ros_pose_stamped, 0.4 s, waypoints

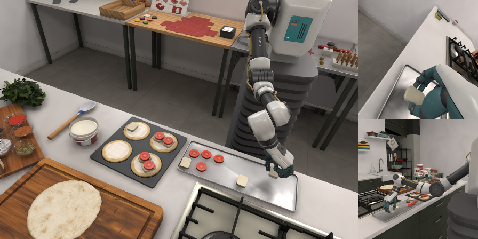R 586 -41 47, 0 0 -100, 26 96 0, 31, tips 15 24 124, 23 70 125, 7 70 125, -10 40 62, -21 39 57. Base. Camera 1235 -316 758, -76 -11 -64, -20 98 6
pose: {position: {x: 0.5864, y: -0.0405, z: 0.0471}, orientation: {x: 0.132, y: 0.991, z: 0.002, w: 0.001}}
gripper: {position: 0.0307}
thumb: {thumb_x: 0.0151, thumb_y: 0.0239, thumb_z: 0.1243}
index: {index_x: 0.0234, index_y: 0.0696, index_z: 0.1253}
middle: {middle_x: 0.0066, middle_y: 0.0696, middle_z: 0.1251}
ring: {ring_x: -0.0096, ring_y: 0.0400, ring_z: 0.0623}
little: {little_x: -0.0208, little_y: 0.0390, little_z: 0.0567}
base: {forward: 0.0000, left: 0.0000, turn_left: 0.000}

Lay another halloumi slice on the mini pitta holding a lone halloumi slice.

pose: {position: {x: 0.5708, y: -0.1151, z: 0.0671}, orientation: {x: 0.242, y: 0.970, z: 0.001, w: 0.001}}
gripper: {position: 0.0157}
thumb: {thumb_x: 0.0159, thumb_y: 0.0280, thumb_z: 0.1233}
index: {index_x: 0.0231, index_y: 0.0676, index_z: 0.1247}
middle: {middle_x: 0.0065, middle_y: 0.0671, middle_z: 0.1245}
ring: {ring_x: -0.0097, ring_y: 0.0401, ring_z: 0.0619}
little: {little_x: -0.0209, little_y: 0.0400, little_z: 0.0549}
base: {forward: -0.0002, left: -0.0001, turn_left: -0.001}
